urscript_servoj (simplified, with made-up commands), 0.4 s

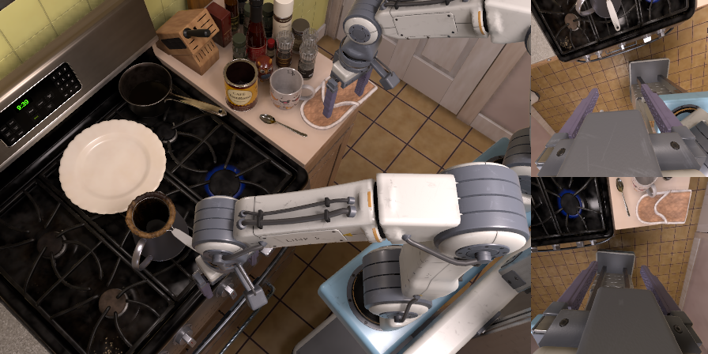R joints -25 15 107 0 58 25, 626 -21 365, 0 0 -100, 0 -100 0, 80. L joints 50 -6 121 0 66 -50, 461 398 421, 0 0 -100, 0 -100 0, 80. Torso joints 919. Camera 276 489 1246, 32 -28 -91, -62 -79 2
right: servoj([-0.4425, 0.2539, 1.8698, -0.0001, 1.0190, 0.4426])
right: rq_move(0)
left: servoj([0.8668, -0.1085, 2.1033, -0.0002, 1.1475, -0.8667])
left: rq_move(0)
set_torso([0.919])

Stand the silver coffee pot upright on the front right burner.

right: servoj([-0.3351, 0.1792, 1.9745, 0.0000, 0.9883, 0.3351])
left: servoj([0.8447, -0.0431, 2.1492, -0.0302, 0.9637, -0.9280])
